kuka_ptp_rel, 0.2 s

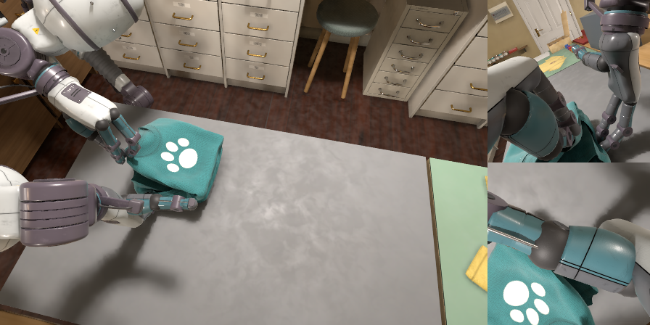R joints 110 49 -63 88 -71 99 -78, 744 -187 107, -44 81 -39, 18 -34 -92, 109, tips 154 1 39, 30 130 154, 6 130 155. L joints 143 4 -101 111 51 -104 128, 685 -198 151, 39 -3 -92, -86 -36 -35, 0, tips 16 -53 150, 29 -57 153, 6 -68 154. Torso joints 278. Base. Camera 1096 -282 694, -32 38 -87, 76 65 0

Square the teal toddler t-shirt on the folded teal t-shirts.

R: PTP_REL {A1 0.05, A2 0.17, A3 0.28, A4 -0.01, A5 0.50, A6 0.21, A7 0.03}
R: GRIP(109.2)
